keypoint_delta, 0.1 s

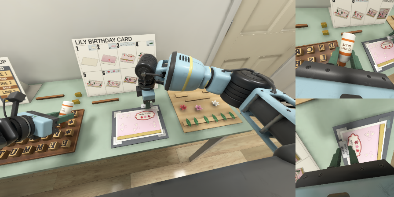R -3 430 337, 0 100 -1, 18 -1 -98, 24. L -322 370 235, 20 66 72, 97 0 -26, 33. Base. Head -10 49. Camera 480, 0 76 66, 100 0 0

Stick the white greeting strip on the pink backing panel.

R439507477499500496497500504 L500500500491499503509499498 B500500500 E501500
